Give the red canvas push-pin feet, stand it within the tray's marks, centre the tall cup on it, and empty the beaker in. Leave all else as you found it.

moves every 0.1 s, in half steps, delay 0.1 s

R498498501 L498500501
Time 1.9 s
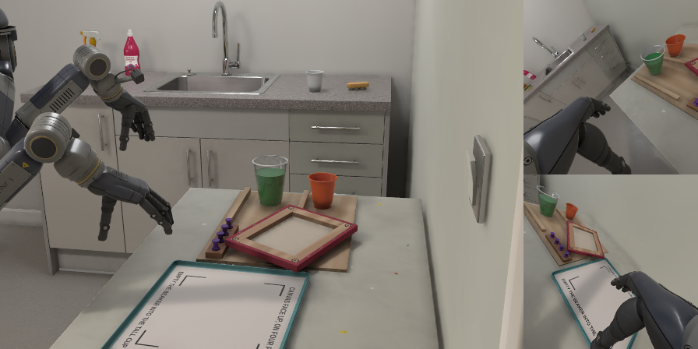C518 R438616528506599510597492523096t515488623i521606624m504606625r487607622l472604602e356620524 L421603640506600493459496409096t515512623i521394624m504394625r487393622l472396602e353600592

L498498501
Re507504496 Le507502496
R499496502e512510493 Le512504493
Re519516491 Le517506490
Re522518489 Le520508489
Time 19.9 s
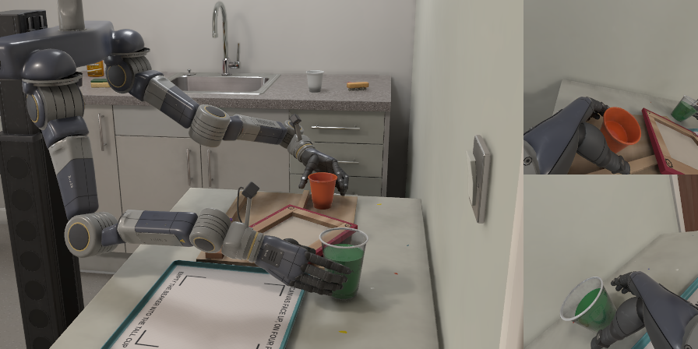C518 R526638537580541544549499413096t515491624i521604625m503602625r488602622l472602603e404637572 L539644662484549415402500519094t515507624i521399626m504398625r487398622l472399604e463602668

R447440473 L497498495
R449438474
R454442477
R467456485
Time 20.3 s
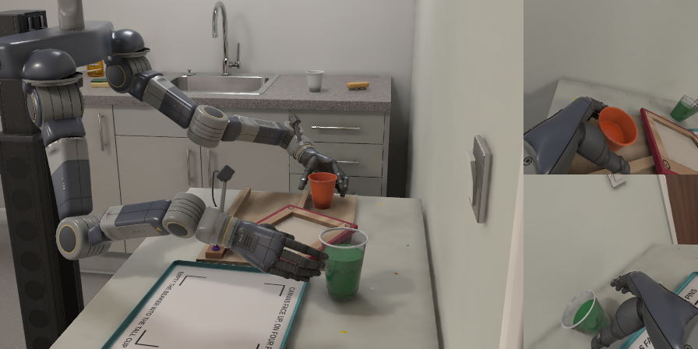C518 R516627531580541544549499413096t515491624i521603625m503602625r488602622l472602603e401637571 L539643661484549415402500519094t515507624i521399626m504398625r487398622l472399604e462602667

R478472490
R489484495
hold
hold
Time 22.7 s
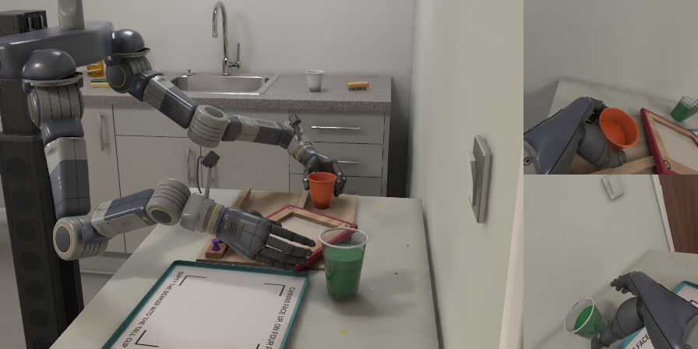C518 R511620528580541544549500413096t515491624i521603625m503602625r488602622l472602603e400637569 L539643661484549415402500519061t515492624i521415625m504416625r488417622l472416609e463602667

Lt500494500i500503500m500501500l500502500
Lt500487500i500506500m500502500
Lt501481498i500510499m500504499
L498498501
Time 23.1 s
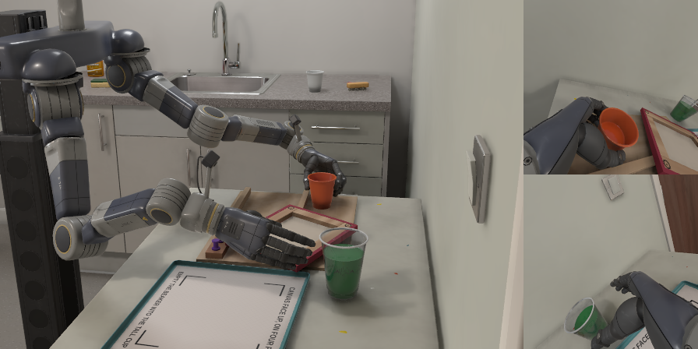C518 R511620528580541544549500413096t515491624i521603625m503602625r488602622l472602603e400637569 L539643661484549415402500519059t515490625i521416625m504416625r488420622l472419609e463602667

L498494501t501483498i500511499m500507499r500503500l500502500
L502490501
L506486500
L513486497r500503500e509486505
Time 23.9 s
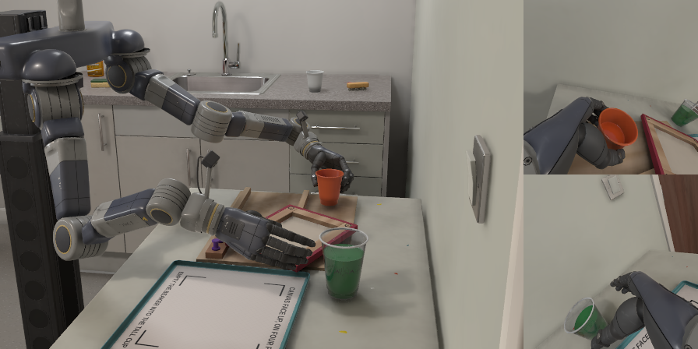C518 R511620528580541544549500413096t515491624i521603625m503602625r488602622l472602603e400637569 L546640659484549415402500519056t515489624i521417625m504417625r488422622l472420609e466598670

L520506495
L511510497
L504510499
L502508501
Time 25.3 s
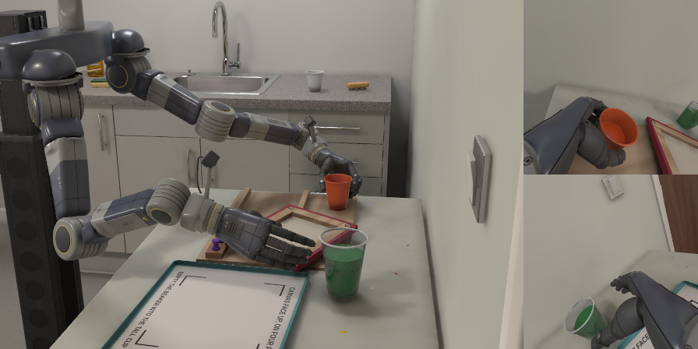C518 R511620528580541544549500413096t515491624i521603625m503602625r488602622l472602603e400637569 L549644658484549415402501519060t515491624i521416625m504416626r487421622l472420609e467599673

Lt500508500i500493500m500493500r500488500l500490499
Lt500514500i500488500m500487500r500483500l500486497
Lt500511500
Lr500492499
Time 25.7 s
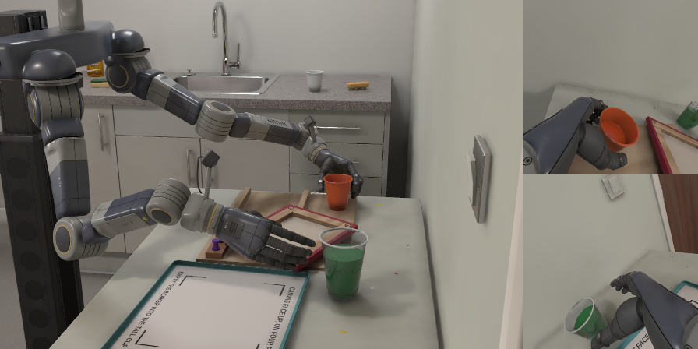C518 R511620528580541544549500413096t515491624i521603625m503602625r488602622l472602603e400637569 L549644658484549415402500519076t515499625i521407625m504408626r487409622l472409608e467599673

Ll500496498
Lr500499500
Ll500498499
hold
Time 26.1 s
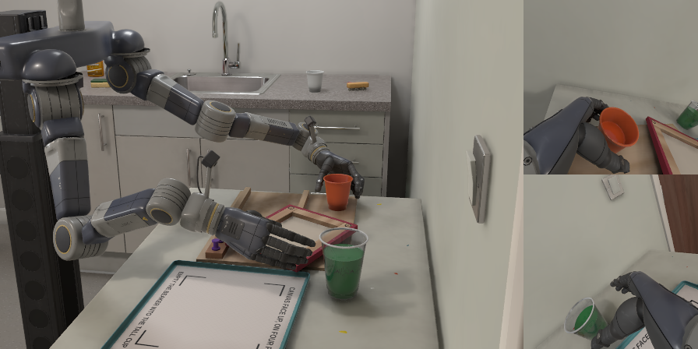C518 R511620528580541544549499413096t515491624i521603625m503602625r488602622l472602603e400637569 L549644658484549415402500519088t515505625i521402625m504402625r487401621l472402605e467599673

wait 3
L498498506
L500496515
L503494528
L506492541
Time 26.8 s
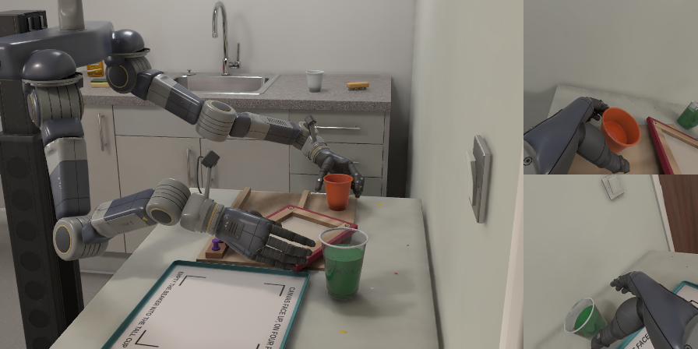C518 R511620528580541544549500413096t515491624i521603625m503602625r488602622l472602603e400637569 L550643659484550415402500519088t515505625i521402625m504402625r487401622l472401605e468599674

L507486552
L508478554
L507462552e519478530
L506444545
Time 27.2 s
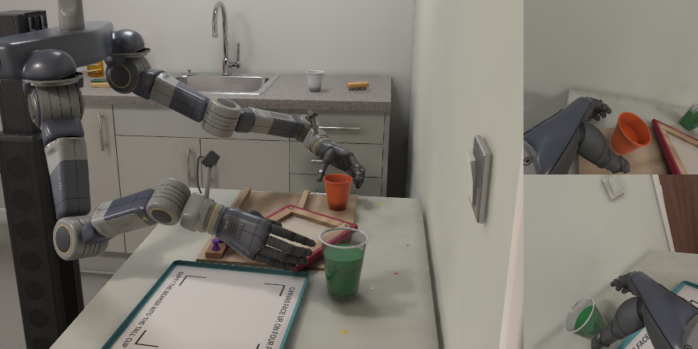C518 R511620528580541544549499413096t515491624i521603625m503602625r488602622l472602603e400637569 L552638672484549415402500519088t515505625i521402625m504402625r487401622l472401605e472597682

L506428541
L502424538
L502434532
L503454521
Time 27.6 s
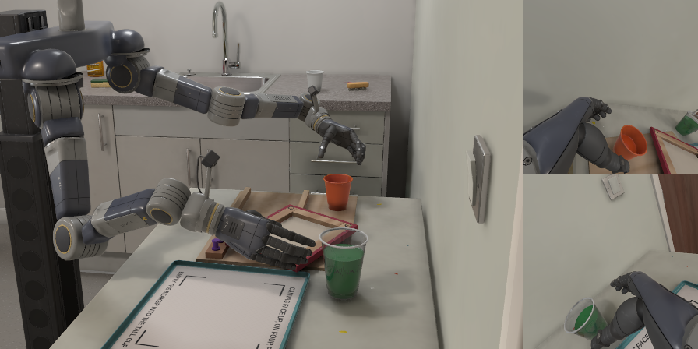C518 R511620528580541544549499413096t515491624i521603625m503602625r488602622l472602603e400637569 L553623680484550415402500519088t515505625i521402625m504401625r487401622l472401605e475590685

L501474513
hold
hold
R498498501 L498498499
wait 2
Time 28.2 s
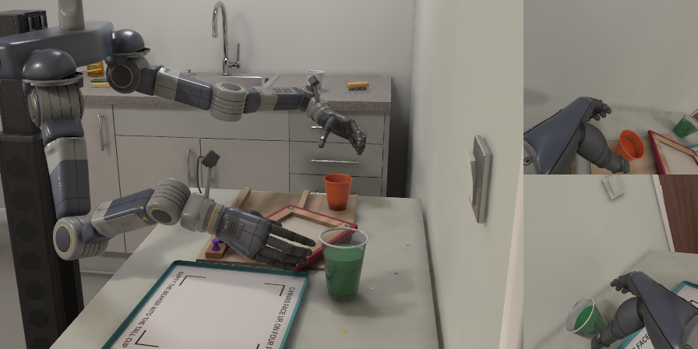C518 R511620528580541544549499413096t515491624i521603625m503602625r488602622l472602603e400637569 L554620681484549415402500519088t515505625i521402625m504401625r487401622l472401605e476589686

hold
L497498503
L498498506502498501500
L499498510504496501500
L500496515506496500500
L502494517508496500500e499506504
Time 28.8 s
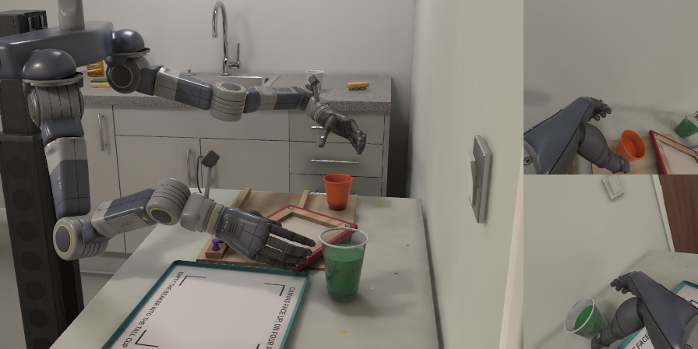C518 R511620528580541544549499413096t515491624i521603625m503602625r488602622l472602603e400637569 L554620682485551415401500517088t515505625i521402625m504401625r487401622l472401605e476589685

L503492521512496501500e497512505
L501492525514494502500e498512506
L503488526515492500500e498514506
L503482526515492498500e497516505
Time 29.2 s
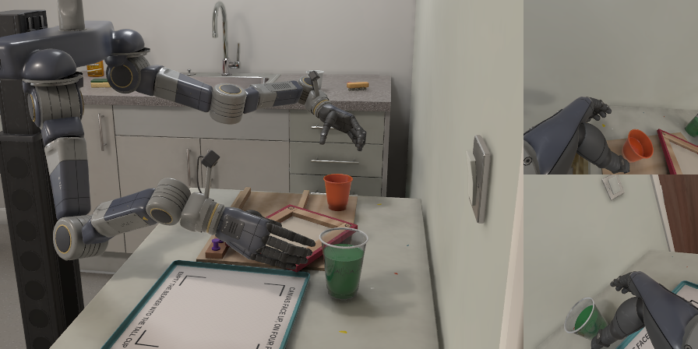C518 R511620528580541544549499413096t515491624i521603625m503602625r488602622l472602603e400637569 L555618687488559420401497513088t515505625i521402625m504401625r487401622l472401605e475591686

L503478526517492498500e497514505
L504474524519492499500e496516507
L503470519521492497500e496518507
L503466513522492496500e494522507
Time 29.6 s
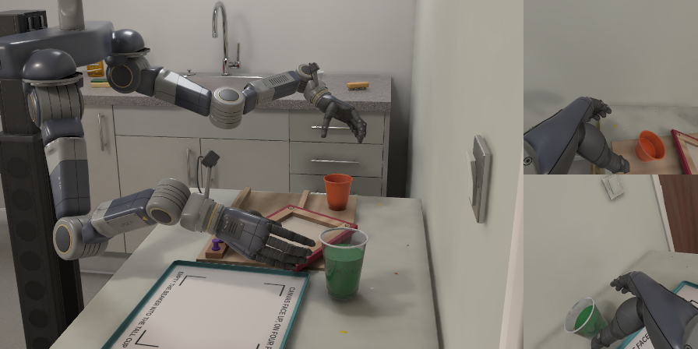C518 R511620528580541544549499413096t515491624i521603625m503602625r488602622l472602603e400637569 L557614693494570429400497506088t515505625i521402625m504401625r487401622l472401605e474595687

L503460505522492494500e494522507
L503456497521494491500e494520509
L501454488522496489500e493520511
L497452479522498489500e493520511
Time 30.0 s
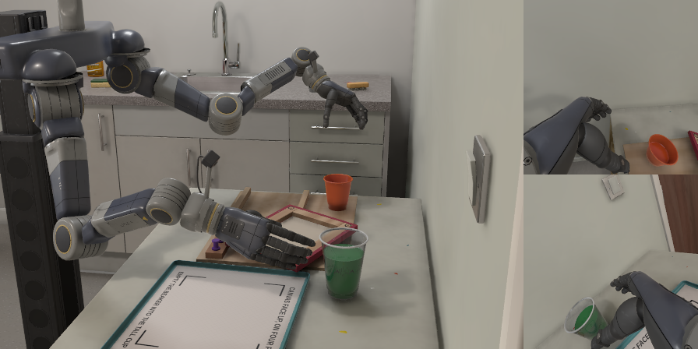C518 R511620528580541544549499413096t515491624i521603625m503602625r488602622l472602603e400636569 L558606694502581442400502501088t515505625i521402625m504401625r487401622l472401605e473600689

L495454465522500489500e493522511
L492456452522502487500e493522511
L487460441522504487500e493520511
L481466431520506487500e492518512
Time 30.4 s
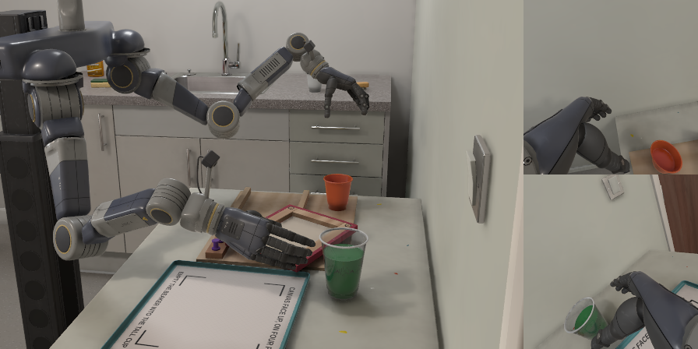C518 R511620528580541544549500413096t515491624i521603625m503602625r488602622l472602603e400637569 L557596686510590457401511502088t515505625i521402625m504401625r487401622l472401605e471605691

L474472420520510487500e492518512
L468482413518512488500e492518512
L463492407517514490500e492516512
L455502405517516490500e494514513
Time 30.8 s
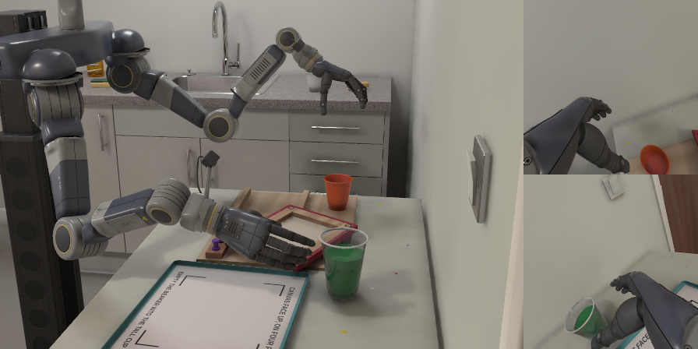C518 R511620528580541544549499413096t515491624i521603625m503602625r488602622l472602603e400637569 L553591670515594469402519510088t515505625i521402625m504401625r487401622l472401605e470608693

L447512403515518492500e493516511
L441522403514520493500e493514511
L436528408514520495500e495510511
L432536413513520497500e495510509
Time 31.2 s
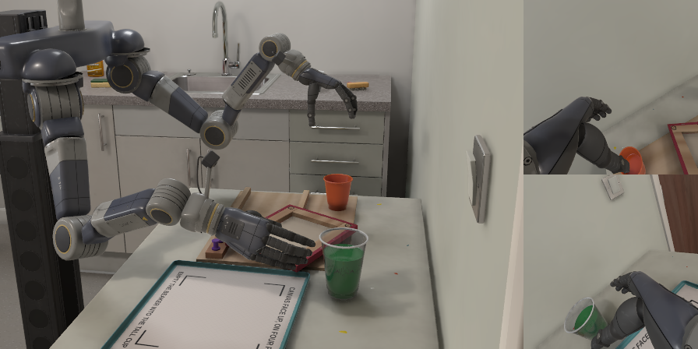C518 R511620528580541544549500413096t515491624i521603625m503602625r488602622l472602603e400637569 L542594649518596479406523525088t515505625i521402625m504401625r487401622l472401605e468611696

L428542421513520499500e496510507
L426546428510520501500e496508507
L428548437510520503500e496506507
L430548446510520503500e496506507
